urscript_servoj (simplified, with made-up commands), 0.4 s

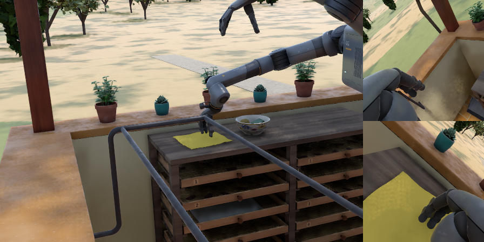R joints 61 43 -66 56 -139 78 -83, 679 -291 52, 0 2 -100, 43 -90 -1, 52, tips 17 12 123, 27 81 125, 6 81 124, -13 40 67. L joints 109 63 -66 88 -93 90 -129, 555 69 528, 0 0 -100, -100 0 0, 96, tips 17 13 122, 29 -106 123, 6 -107 125, -18 -107 121. Torso joints 798. Camera 701 1552 602, 5 -97 -26, -100 -4 -5
right: servoj([1.0623, 0.7496, -1.1482, 0.9761, -2.4183, 1.3568, -1.4545])
right: rq_move(117)
right: set_thumb([0.017, 0.012, 0.123])
right: set_index([0.027, 0.081, 0.125])
right: set_middle([0.006, 0.081, 0.124])
right: set_ring([-0.013, 0.040, 0.067])
left: servoj([1.8999, 1.0931, -1.1589, 1.5421, -1.6296, 1.5740, -2.2597])
left: rq_move(0)
left: set_thumb([0.017, 0.013, 0.122])
left: set_index([0.029, -0.106, 0.123])
left: set_middle([0.006, -0.107, 0.125])
left: set_ring([-0.018, -0.107, 0.121])
set_torso([0.798])

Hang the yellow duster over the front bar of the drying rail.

right: servoj([1.0390, 0.6789, -1.1649, 0.8711, -2.4417, 1.2823, -1.4566])
right: rq_move(116)
right: set_ring([-0.013, 0.040, 0.066])
left: servoj([1.9002, 1.0939, -1.1585, 1.5435, -1.6293, 1.5743, -2.2590])
